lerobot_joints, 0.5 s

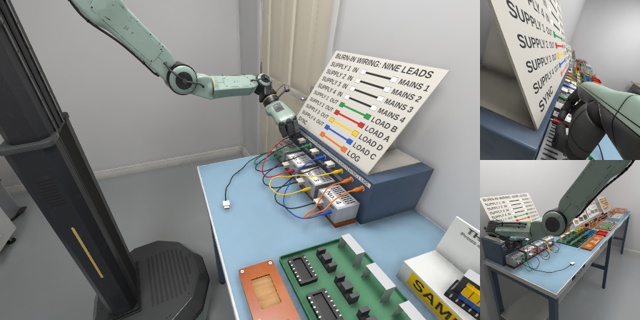R joints -4 32 53 -50 -83 114, 719 -129 111, 26 -21 -94, -17 -97 17, 0, tips 21 43 128, 25 66 131, 8 54 75, -14 51 68. Torso joints 830. Base. Camera 187 -832 547, 32 78 -53, 91 -40 -4
{"j1.pos": -4.0, "j2.pos": 31.9, "j3.pos": 52.6, "j4.pos": -49.9, "j5.pos": -83.1, "j6.pos": 113.9, "grip.pos": 0, "thumb_x.pos": 20.9, "thumb_y.pos": 43.2, "thumb_z.pos": 128.2, "index_x.pos": 25.4, "index_y.pos": 66.1, "index_z.pos": 131.4, "middle_x.pos": 8.4, "middle_y.pos": 54.4, "middle_z.pos": 75.4, "ring_x.pos": -13.9, "ring_y.pos": 51.5, "ring_z.pos": 67.6, "t1.pos": 830.2, "forward.pos": 0.0, "left.pos": 0.0, "turn_left.pos": 0.0}

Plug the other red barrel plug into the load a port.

{"j1.pos": -4.1, "j2.pos": 36.6, "j3.pos": 44.1, "j4.pos": -50.3, "j5.pos": -82.3, "j6.pos": 118.0, "grip.pos": 0, "thumb_x.pos": 25.6, "thumb_y.pos": 65.1, "thumb_z.pos": 114.3, "index_x.pos": 29.1, "index_y.pos": 44.1, "index_z.pos": 115.4, "middle_x.pos": 8.4, "middle_y.pos": 54.4, "middle_z.pos": 75.5, "ring_x.pos": -13.9, "ring_y.pos": 51.4, "ring_z.pos": 67.7, "t1.pos": 830.1, "forward.pos": 0.0, "left.pos": 0.0, "turn_left.pos": 0.0}
